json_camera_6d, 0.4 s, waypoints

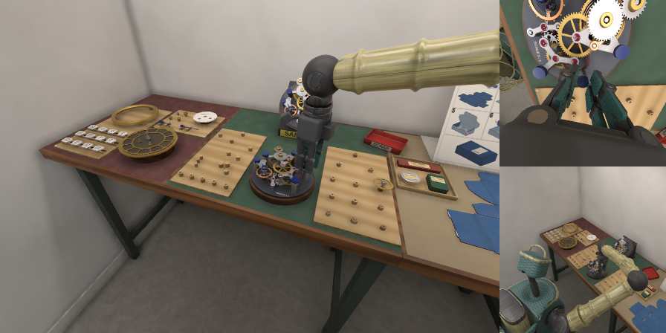R 161 -11 623, 1 79 61, 63 -48 61, 23. Base. Camera 451, 0 -79 -61
{"arm": {"position": [0.161, -0.011, 0.623], "rotation": [-0.773, -0.376, 0.510, 0.634, -0.478, 0.609], "gripper": 0.023}, "base": [0.000, 0.000, 0.000]}

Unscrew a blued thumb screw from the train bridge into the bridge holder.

{"arm": {"position": [0.147, -0.013, 0.627], "rotation": [-0.773, -0.377, 0.511, 0.635, -0.476, 0.609], "gripper": 0.023}, "base": [0.000, 0.000, -0.001]}
